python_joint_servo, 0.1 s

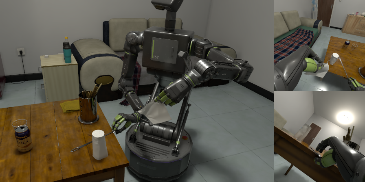R joints 7 9 -53 78 -90 -78 108, 475 -124 571, 78 -37 -50, 45 -22 87, 23, tips 15 28 124, 24 66 126, 6 66 125, -10 40 66, -21 39 60. L joints 82 45 -71 82 99 -52 34, 603 133 884, -11 -64 -76, -98 18 -1, 0, tips 15 -39 125, 18 -52 126, 6 -45 63, -10 -43 56, -22 -42 51. Torso joints 228. Camera 1427 360 1323, -84 -33 -43, -39 92 5
right.servo_j([0.115, 0.160, -0.930, 1.360, -1.566, -1.365, 1.883])
right.gripper.move(0.023)
right.move_thumb(0.015, 0.028, 0.124)
right.move_index(0.024, 0.066, 0.126)
right.move_middle(0.006, 0.066, 0.125)
right.move_ring(-0.010, 0.040, 0.066)
right.move_little(-0.021, 0.039, 0.060)
left.servo_j([1.436, 0.794, -1.236, 1.428, 1.721, -0.905, 0.600])
left.gripper.move(0.000)
left.move_thumb(0.015, -0.039, 0.125)
left.move_index(0.018, -0.052, 0.126)
left.move_middle(0.006, -0.045, 0.063)
left.move_ring(-0.010, -0.043, 0.056)
left.move_little(-0.022, -0.042, 0.051)
torso.move(0.228)

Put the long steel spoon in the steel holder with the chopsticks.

right.servo_j([0.115, 0.159, -0.930, 1.360, -1.566, -1.365, 1.883])
right.gripper.move(0.024)
right.move_thumb(0.015, 0.027, 0.124)
right.move_middle(0.006, 0.067, 0.126)
right.move_ring(-0.010, 0.040, 0.067)
left.move_thumb(0.016, -0.052, 0.121)
left.move_index(0.019, -0.041, 0.122)
left.move_little(-0.021, -0.041, 0.051)
